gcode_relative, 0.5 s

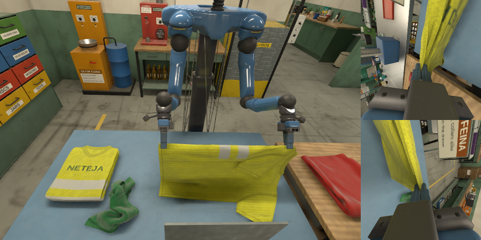R 663 -302 1080, 69 0 -72, 72 0 69, 5. L 667 311 1079, 69 0 -72, -72 0 -69, 6. Base. Camera 1191 -274 1690, -76 6 -65, 4 100 5

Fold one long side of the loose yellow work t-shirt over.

T1 G91 G1 X-52.1 Y0.3 Z-47.9 A-0.1 B3.4 C0.1 S7.1
T2 G91 G1 X-52.3 Y-0.2 Z-47.8 A0.1 B3.8 C0.0 S7.1
